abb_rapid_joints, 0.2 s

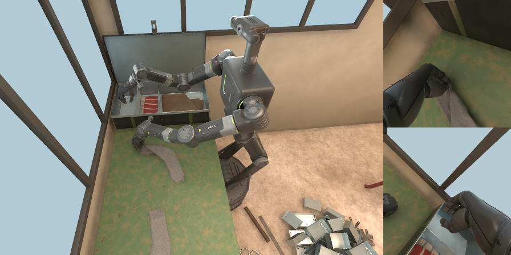R joints 51 16 -17 82 23 -85 8, 630 -211 1064, 7 1 -100, 99 14 7, 17, tips 15 31 124, 21 63 125, 4 63 125, -13 63 122, -27 65 110. L joints 63 -5 -81 34 56 -50 21, 581 -41 821, -19 8 -98, -89 40 21, 0, tips 13 -56 120, 22 -52 125, 2 -58 128, -13 -55 123, -30 -57 111. Torso joints 394. Base. Camera 392 777 1933, -10 -63 -77, -99 16 0
T_ROB_R: MoveAbsJ [50.7,16.1,-17.5,81.6,23.2,-85.3,7.6], vmax, fine, tool0;
T_ROB_R: g_MoveTo 17.4;
T_ROB_R: Set_thumb [15.4,30.8,124.0];
T_ROB_R: Set_index [20.8,63.2,125.0];
T_ROB_R: Set_middle [3.9,63.1,125.2];
T_ROB_R: Set_ring [-12.7,63.3,121.7];
T_ROB_R: Set_little [-27.2,65.4,109.6];
T_ROB_L: MoveAbsJ [62.6,-5.2,-81.1,34.2,56.2,-49.9,20.7], vmax, fine, tool0;
T_ROB_L: g_MoveTo 0.0;
T_ROB_L: Set_thumb [12.7,-55.6,120.5];
T_ROB_L: Set_index [21.9,-52.2,124.6];
T_ROB_L: Set_middle [2.0,-58.0,127.6];
T_ROB_L: Set_ring [-13.4,-55.3,122.6];
T_ROB_L: Set_little [-29.9,-57.3,110.7];
Set_torso [393.6];
Set_base [0.0,0.0,0.0];

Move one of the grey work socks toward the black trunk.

T_ROB_R: g_MoveTo 17.3;
T_ROB_R: Set_thumb [15.4,30.9,124.0];
T_ROB_R: Set_index [20.8,63.1,125.0];
T_ROB_R: Set_middle [3.8,63.7,125.2];
T_ROB_R: Set_ring [-12.7,63.4,121.7];
T_ROB_R: Set_little [-27.2,65.6,109.6];
T_ROB_L: MoveAbsJ [62.9,-6.3,-80.7,32.0,56.8,-49.6,19.4], vmax, fine, tool0;
T_ROB_L: g_MoveTo 49.2;
T_ROB_L: Set_thumb [15.9,-13.8,124.8];
T_ROB_L: Set_index [22.3,-79.7,125.9];
T_ROB_L: Set_middle [3.6,-80.4,125.5];
T_ROB_L: Set_ring [-14.4,-78.6,123.6];
T_ROB_L: Set_little [-28.1,-83.6,109.2];
